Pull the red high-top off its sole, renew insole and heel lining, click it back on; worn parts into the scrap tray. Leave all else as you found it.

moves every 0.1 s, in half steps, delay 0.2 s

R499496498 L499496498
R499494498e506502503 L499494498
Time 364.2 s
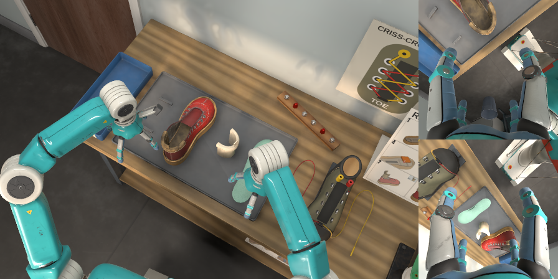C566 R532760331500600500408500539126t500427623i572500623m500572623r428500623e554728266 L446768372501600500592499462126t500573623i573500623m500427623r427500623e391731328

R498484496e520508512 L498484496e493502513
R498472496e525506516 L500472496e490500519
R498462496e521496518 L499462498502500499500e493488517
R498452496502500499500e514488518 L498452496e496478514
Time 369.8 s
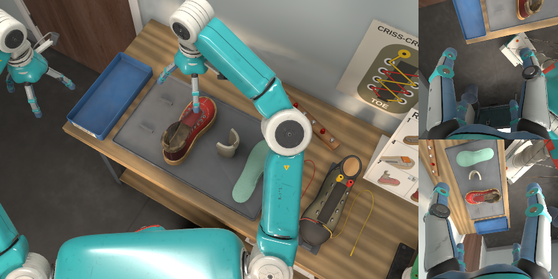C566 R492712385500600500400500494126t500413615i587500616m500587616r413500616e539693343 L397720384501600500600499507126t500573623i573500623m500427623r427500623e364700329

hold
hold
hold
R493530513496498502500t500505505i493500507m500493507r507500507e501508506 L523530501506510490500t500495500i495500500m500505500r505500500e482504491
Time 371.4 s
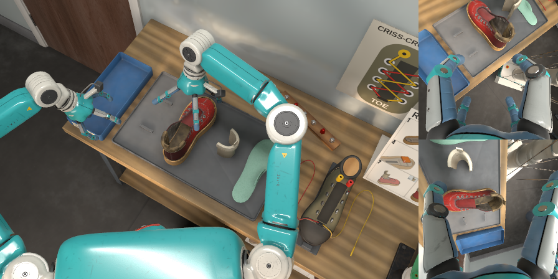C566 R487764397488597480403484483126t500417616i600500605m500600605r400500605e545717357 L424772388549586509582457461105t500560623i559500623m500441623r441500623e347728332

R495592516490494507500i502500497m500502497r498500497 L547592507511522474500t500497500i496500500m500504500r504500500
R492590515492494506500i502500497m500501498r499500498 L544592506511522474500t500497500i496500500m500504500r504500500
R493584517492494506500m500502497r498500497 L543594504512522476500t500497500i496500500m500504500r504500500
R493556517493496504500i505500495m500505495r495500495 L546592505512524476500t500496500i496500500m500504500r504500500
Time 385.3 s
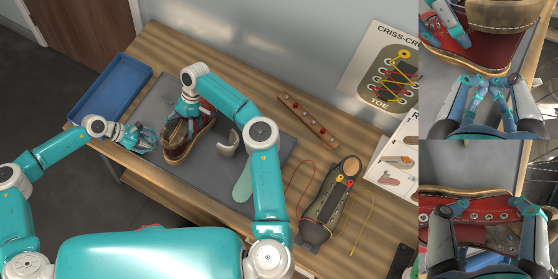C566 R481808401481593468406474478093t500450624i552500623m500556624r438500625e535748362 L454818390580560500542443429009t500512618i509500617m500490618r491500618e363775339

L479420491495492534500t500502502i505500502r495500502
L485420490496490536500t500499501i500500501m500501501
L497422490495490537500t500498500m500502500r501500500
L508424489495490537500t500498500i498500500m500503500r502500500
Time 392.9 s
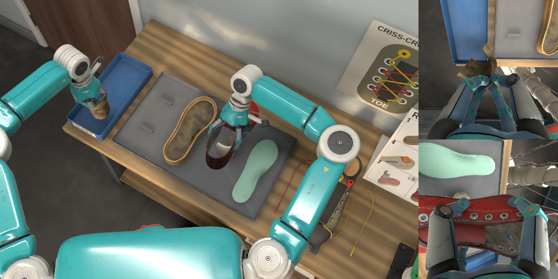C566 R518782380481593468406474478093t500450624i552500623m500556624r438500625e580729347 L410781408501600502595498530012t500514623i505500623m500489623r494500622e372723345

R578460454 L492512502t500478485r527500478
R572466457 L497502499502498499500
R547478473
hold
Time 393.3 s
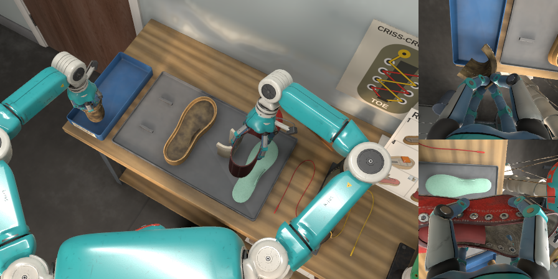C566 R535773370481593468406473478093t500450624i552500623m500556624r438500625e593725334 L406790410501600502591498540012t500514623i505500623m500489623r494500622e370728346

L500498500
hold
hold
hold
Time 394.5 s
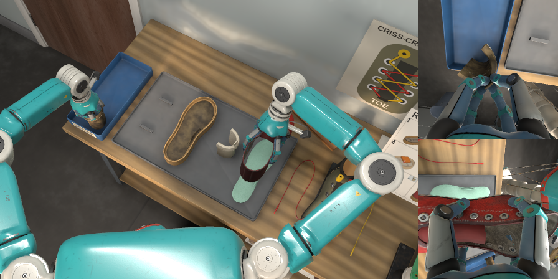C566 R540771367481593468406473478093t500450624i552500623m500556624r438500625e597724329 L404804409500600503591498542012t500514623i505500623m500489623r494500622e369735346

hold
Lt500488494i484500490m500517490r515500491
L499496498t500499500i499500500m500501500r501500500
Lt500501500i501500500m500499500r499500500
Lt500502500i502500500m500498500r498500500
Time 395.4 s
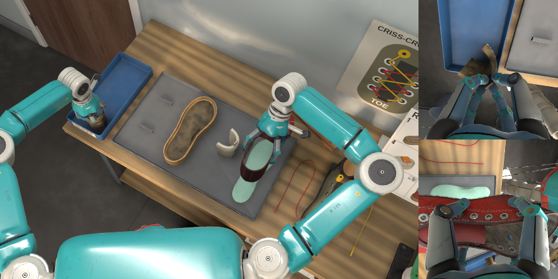C566 R540771367481593468406473478093t500450624i552500623m500556624r438500625e597724329 L404806409500600504591498542018t500517623i508500623m500486623r491500623e369736347

Lt500500501r493500501
Lt500498500
hold
hold
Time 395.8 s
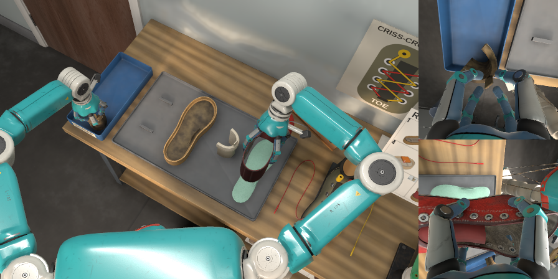C566 R540771367481593468406473478093t500450624i552500623m500556624r438500625e597724329 L404806409500600504591498542033t500524623i521500623m500478623r478500623e369736346

L501476497
L500458496500498500500
L498454488500486500500
L496464480500472500500
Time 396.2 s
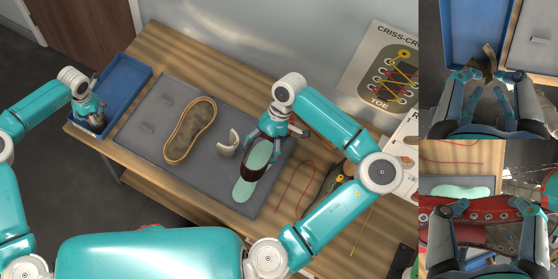C566 R540771367481593468406473478093t500450624i552500623m500556624r438500625e597724329 L404803409500600504591498542032t500523623i522500623m500478623r478500623e369735346

L492474472500460500500
L493484465499452498500e478476484
L494490463499446498500e479472482
L492496459500444500500e476478481
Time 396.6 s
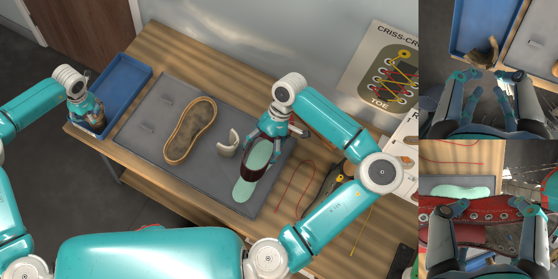C566 R540771367481593468406473478093t500450624i552500623m500556624r438500625e597724329 L403797405500600503579498562032t500523623i522500623m500478623r478500623e365730344

L490496460500446500500
L490498460499446498500
L493498461499446498500
L493498461500446500500
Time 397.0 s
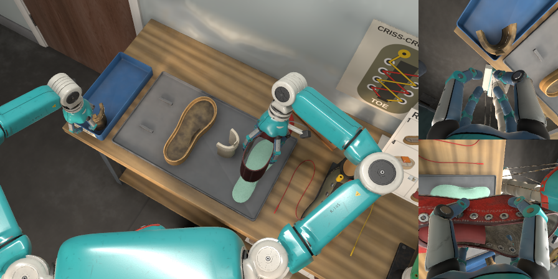C566 R540771367481593468406473478093t500450624i552500623m500556624r438500625e597724329 L401796396499600503547498588032t500523623i522500623m500478623r478500623e360725340

L491500462500444500500
L492504463499446498500
L492512468499446498500
L495518473499446498500
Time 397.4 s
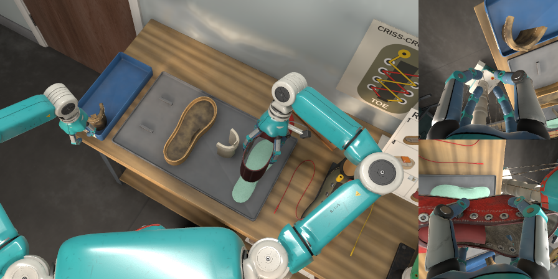C566 R540771367481593468406473478093t500450624i552500623m500556624r438500625e597724329 L400797389499600503513498599032t500523623i522500623m500478623r478500623e355722336

L497526477499446498500e495498496
L495530478500446500500
L496530480500446500500
L496532480499444498500
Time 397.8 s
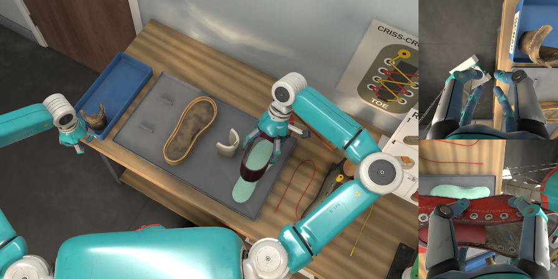C566 R540771367481593468406473478093t500450624i552500623m500556624r438500625e597724329 L399802383500600501468499595032t500523623i522500623m500478623r478500623e353721334

L496532480499446498500
L496532480500446500500
L496532480500446500500
L497530481499450498500
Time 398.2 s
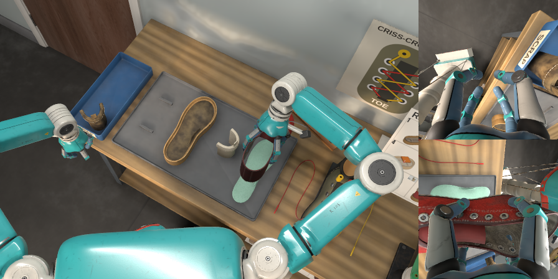C566 R540771367481593468406473478093t500450624i552500623m500556624r438500625e597724329 L398810379500600501432499574032t500523623i522500623m500478623r478500623e352723333

L496518488499468498500
hold
hold
hold
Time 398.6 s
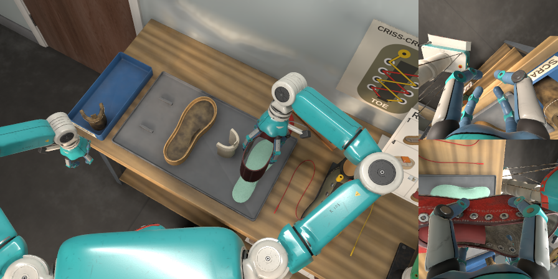C566 R540771367481593468406473478093t500450624i552500623m500556624r438500625e597724329 L397815376500600500414500550032t500523623i522500623m500478623r478500623e351725334

B500500497
B500500490
B501500478
R502496495 L504496498 B501499465
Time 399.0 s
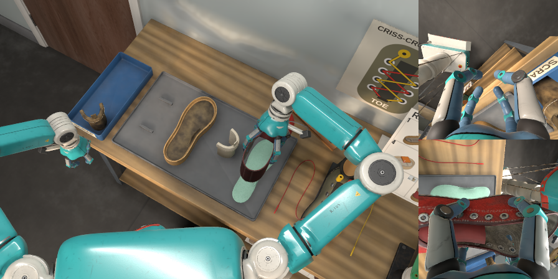C566 R541771367481593468406473478093t500450624i552500623m500556624r438500625e597724329 L397815376500600500414500551032t500523623i522500623m500478623r478500623e351725334

B501498455
R502498499 B501497447
R502498499 B502495439
L502498499 B502494433
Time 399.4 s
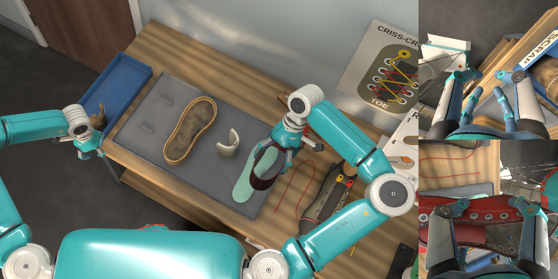C566 R548771360478593470404473487093t500450624i552500623m500556624r438500625e601724317 L406815382500600500419500558032t500523623i522500623m500478623r478500623e357725345

B502491432
B502488429
B502485431
R503498501 B500483433
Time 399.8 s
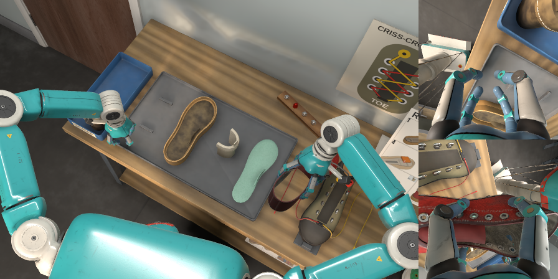C566 R565771340472593476404473510093t500450624i552500623m500556624r438500625e606724289 L433815395500600500435500576032t500523623i522500623m500478623r478500623e373725368

B499480436
L499496498 B499477437
B499474441
B499472450
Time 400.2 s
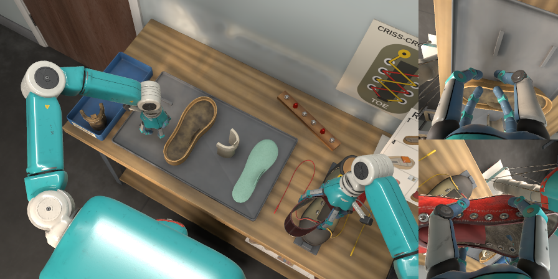C566 R577771319467593483409473531093t500450624i552500623m500556624r438500625e605724260 L460815403500600500454500589032t500523623i522500623m500478623r478500623e396725389

B498469458
B498467465
B499466467
B500465475
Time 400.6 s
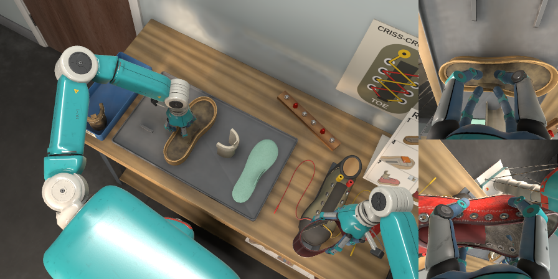C566 R582771305465593488414473543093t500450624i552500623m500556624r438500625e601724240 L478815404500600500466500594032t500523623i522500623m500478623r478500623e414725401

R500498500 L499498498
R496496502 L496498500
hold
hold
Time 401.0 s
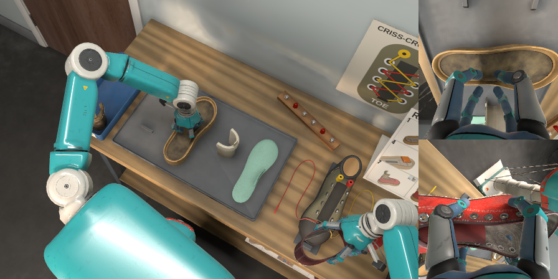C566 R582771300464593489416473547093t500450624i552500623m500556624r438500625e598724233 L483815403500600500471500596032t500523623i522500623m500478623r478500623e420725403

hold
hold
hold
hold
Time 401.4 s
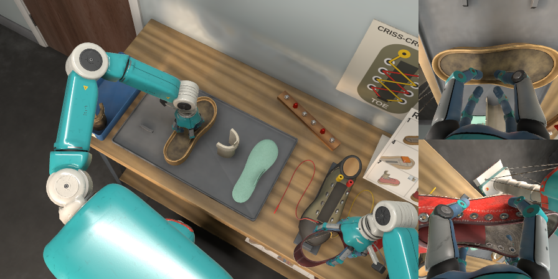C566 R582771299464593489416473548093t500450624i552500623m500556624r438500625e597724232 L483815403500600500472500596032t500523623i522500623m500478623r478500623e421725403

hold
Lt500499500m500501500r501500500 B500500500
L504506498t500495500i496500500m500505500r505500500
L510510488
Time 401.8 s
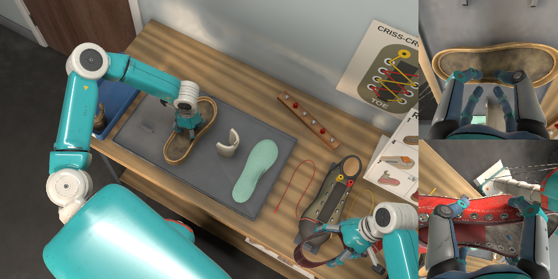C566 R582771298464593490417473548093t500450624i552500623m500556624r438500625e597724231 L484815403500600500472500596032t500523623i522500623m500478623r478500623e421725404

R498498510500498500500 L504518500t500495500m500505500r505500500
L504522503t500496500i496500500m500504500r504500500
L506514495t500497499i497500499m500504498r504500498
R498494488 L511512490501502502500t500491495i487500494m500514493r514500493
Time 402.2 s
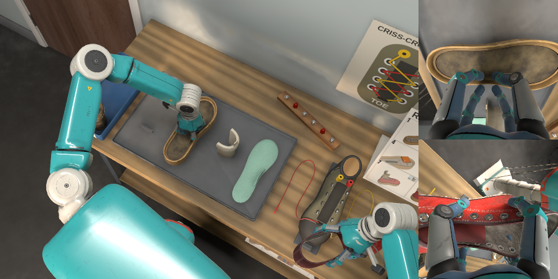C566 R582771299464593489416473548093t500450624i552500623m500556624r438500625e596724231 L485819402500600499472501596022t500517623i519500623m500482623r482500623e423726404

R500496491 L511514494t500498499i498500499m500503499r503500499
R501498497500502500500 L507516501500502500500t500494497i491500496m500509496r510500496
L503514501t500490495i486500492m500513492r514500492
L499512498t500504502i504500503m500494503r494500503
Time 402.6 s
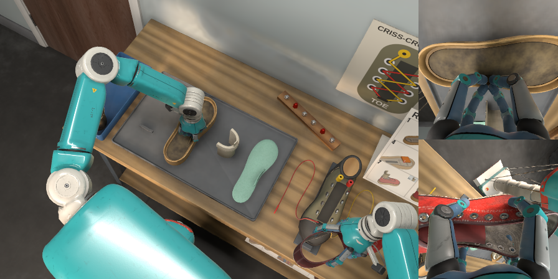C566 R582771298464593489416473548093t500450624i552500623m500556624r438500625e597724232 L487822401499600500473500596008t500512621i512500620m500490620r490500620e427729404

L496512497t500507504i506500504r492500504
Li508500505r490500505
hold
Li501500501m500494503r493500504
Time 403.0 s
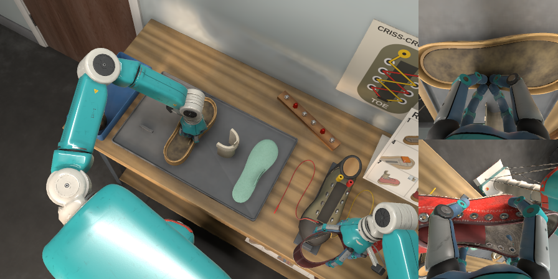C566 R582771298464593490417473548093t500450624i552500623m500556624r438500625e597724231 L487824401500600500473500596010t500512621i511500621m500489621r489500621e428731404

Lt500496500i496500500m500499503r494500503
L497502499t500495500i494500500m500501502r496500502
Lt500495500i494500499m500497501
Lt500495500i494500500r497500501
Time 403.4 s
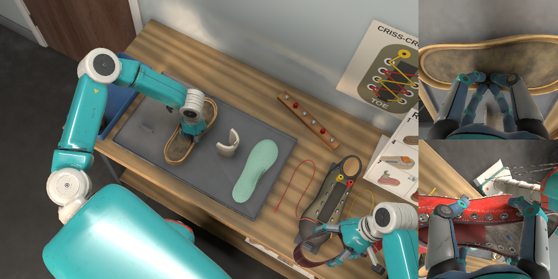C566 R582771298464593490417473548093t500450624i552500623m500556624r438500625e597724231 L487824402500600500473500596012t500513623i514500624m500488622r488500622e427731404

Lt500495500i494500500
Li494500500
Lt500493496i488500493m500509496r509500496
Lt500485489i478500483m500521487r521500487
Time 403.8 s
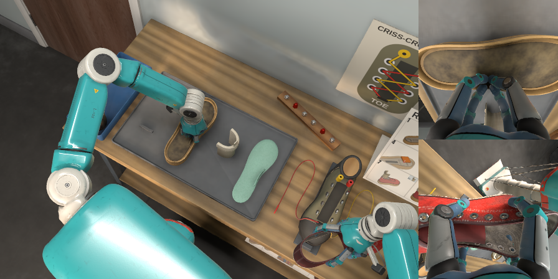C566 R582771298464593490417473548093t500450624i552500623m500556624r438500625e597724231 L487825402500600500473500596008t500508624i509500624m500488622r487500622e427731404

Lt500480484i471500474m500529479r529500479
Li470500474m500527480r527500480
Lt500482487
Lt500482486i470500475m500526481
hold
L499498498
L497486499
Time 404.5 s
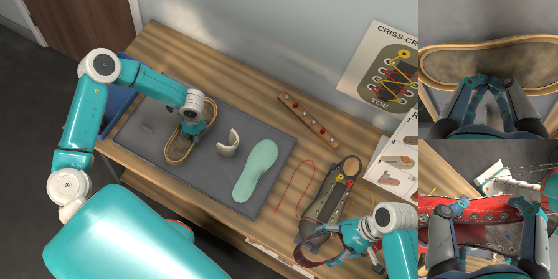C566 R582771298464593490417473548093t500450624i552500623m500556624r438500625e597724231 L487825402500600500473500596004t500506622i509500624m500489621r489500621e428731404

L497470499
L497454499
L494442501
L483430507
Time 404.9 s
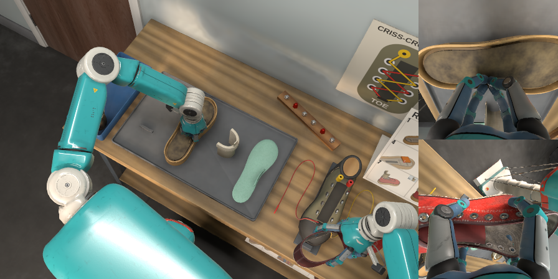C566 R582771298464593490417473548093t500450624i552500623m500556624r438500625e597724231 L487822402499600500473500596004t500506622i508500624m500489621r489500621e427729404

L473420512501502502500
L458418520501504502500
L444426527501504502500
L430444535501504502500e425474487
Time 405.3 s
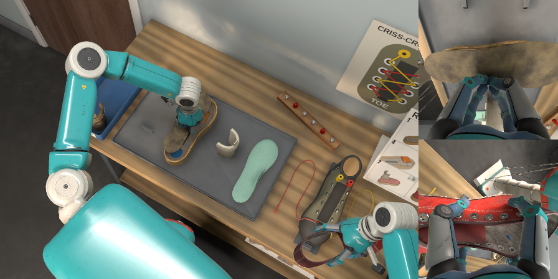C566 R582771298464593490417473548093t500450624i552500623m500556624r438500625e597724231 L484808403499600500474500597004t500506622i508500624m500489621r489500621e420722403

L420464542501506502500e423486486
L410484548501506502500e417498485
L404494550e418506482
L404496550503504501500e424508479
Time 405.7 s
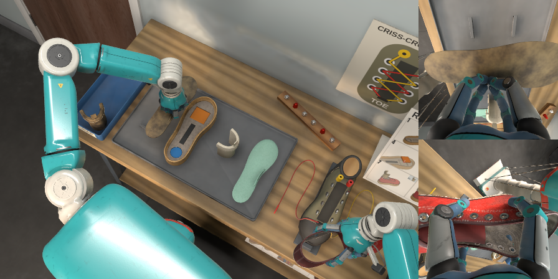C566 R582771298464593490417473548093t500450624i552500623m500556624r438500625e597724231 L470796411499600501477499597004t500506622i508500624m500489621r489500621e404717400

L404498550503506501500e427510477
L404498550501504502500e433512476
L404498550501504502500e441510474
R499498498 L403498551501504502500
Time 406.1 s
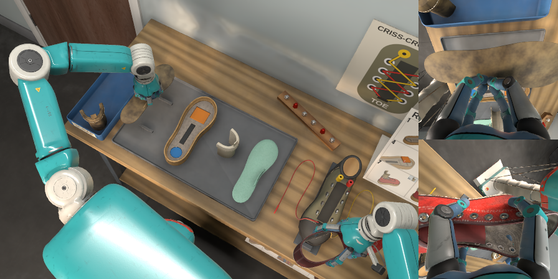C566 R582771298464593490417473548093t500450624i552500623m500556624r438500625e597724231 L449795422498600502481497598004t500506622i508500624m500489621r489500621e386718396

L406496549501504502500
L408502548501504502500
L413508546503506501500
L431528536
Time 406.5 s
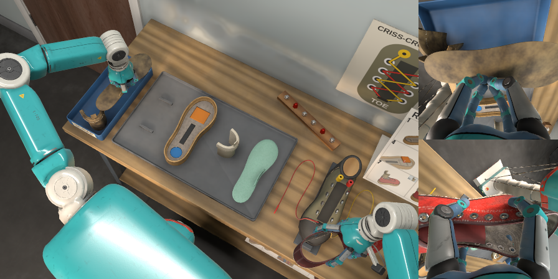C566 R582771298464593490417473548093t500450624i552500623m500556624r438500625e597724231 L428796434497600503484497599004t500506622i508500624m500489621r489500621e375721391

L450550526
L475576513
L491590505
L497570499e522514520
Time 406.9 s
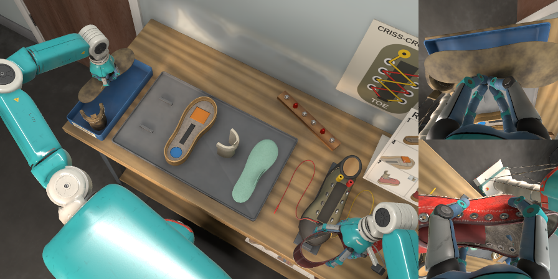C566 R582771298464593490417473548093t500450624i552500623m500556624r438500625e597724231 L413802442497600504487496599004t500506622i508500624m500489621r489500621e370724389

L499538498e515504512
L502512499
L499504498
hold
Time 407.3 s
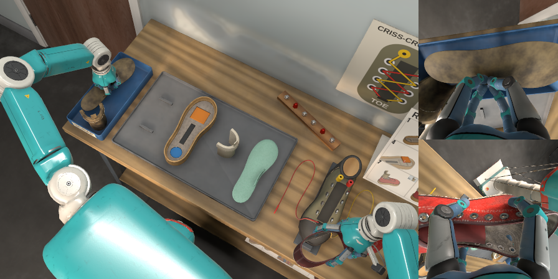C566 R582771298464593490417473548093t500450624i552500623m500556624r438500625e597724231 L412817443497600504487496599004t500506622i508500624m500489621r489500621e374727393

hold
hold
L503514496498504501500
L507532496494506501500
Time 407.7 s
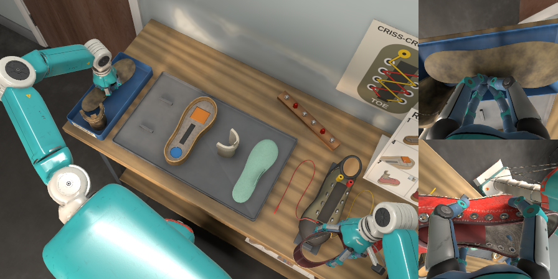C566 R582771298464593490417473548093t500450624i552500623m500556624r438500625e597724231 L412818443497600504487496599004t500506622i508500624m500489621r489500621e375727393

L507546496
L502548499
L499538498
L499524498
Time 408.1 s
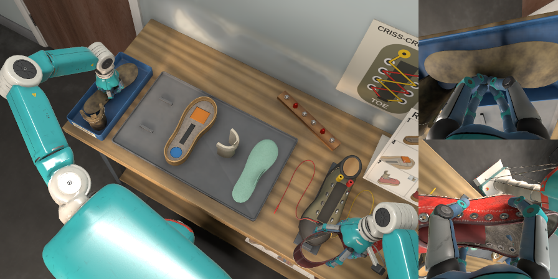C566 R582771298464593490417473548093t500450624i552500623m500556624r438500625e597724231 L413825442496600501489499599004t500506622i508500624m500489621r489500621e378729395

L499510498
L500502500
hold
hold
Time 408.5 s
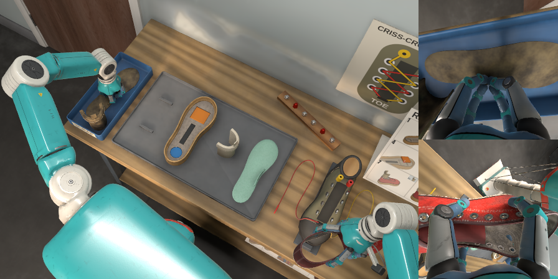C566 R582771298464593490417473548093t500450624i552500623m500556624r438500625e597724231 L413831442496600501489498599004t500506622i508500623m500489621r489500621e380732397

L500498500
hold
hold
hold
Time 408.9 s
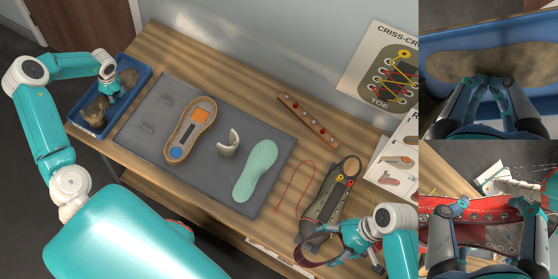C566 R582771298464593490417473548093t500450624i552500623m500556624r438500625e597724231 L413831442496600501489498599004t500506622i508500623m500489621r489500621e380732397

Lt500483488i472500477m500525482r525500482
Lt500492494i483500487m500516491r516500491
Lt500504500i500500497m500501499r501500499
Lt500511502i508500500m500494502r494500502
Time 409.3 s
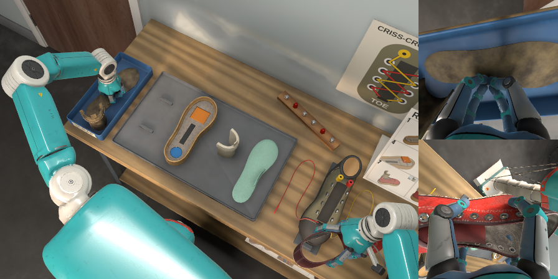C566 R582771298464593490417473548093t500450624i552500623m500556624r438500625e597724231 L413831442496600501489498599004t500506622i508500623m500489621r489500621e380732397

Lt500511501i510500500m500492502r492500502
L497498499t500509501i510500501m500492502r492500502
Lt500503500i505500500m500496501r496500501
Li501500500m500499500r499500500
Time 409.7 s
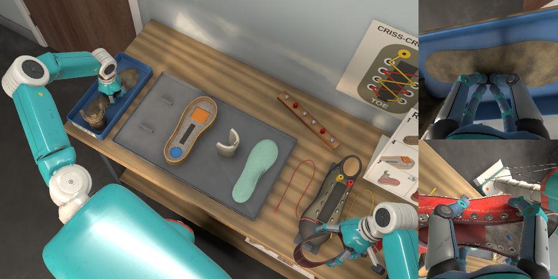C566 R582771298464593490417473548093t500450624i552500623m500556624r438500625e597724231 L413831442496600501489498599016t500515623i514500623m500486622r486500622e380732397

Lt500499500m500501500r501500500
hold
hold
L499472498t500502500i502500500m500498500r498500500
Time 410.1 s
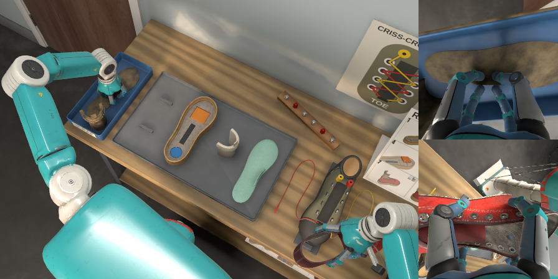C566 R582771298464593490417473548093t500450624i552500623m500556624r438500625e597724231 L413831443496600501489498599023t500518623i518500623m500482623r482500623e380732397

L501446497
L506430495
L513424491
L524418485500498500500
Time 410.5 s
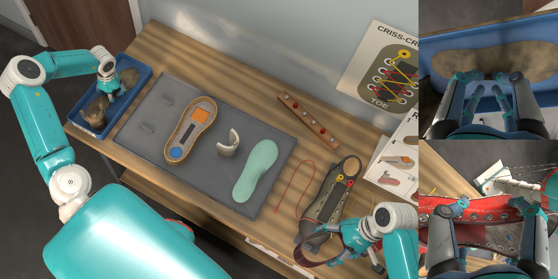C566 R582771298464593490417473548093t500450624i552500623m500556624r438500625e597724231 L413825442496600501489498599025t500519623i519500623m500481623r481500623e378730396

L532414479
L542410473501498502500
L547416469501498502500
L557434463501498502500
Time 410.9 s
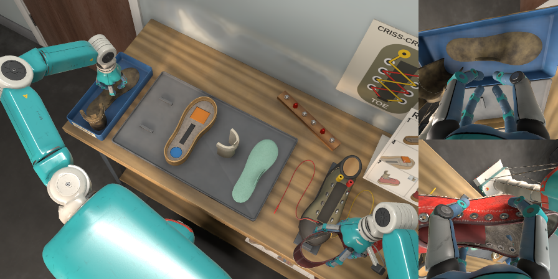C566 R582771298464593490417473548093t500450624i552500623m500556624r438500625e597724231 L418808439497600502488498599026t500520623i520500623m500480623r480500623e374724392

L571456458500496500500e528480510
L581476453e541480517
L587490447501498502500
L590498443501498502500
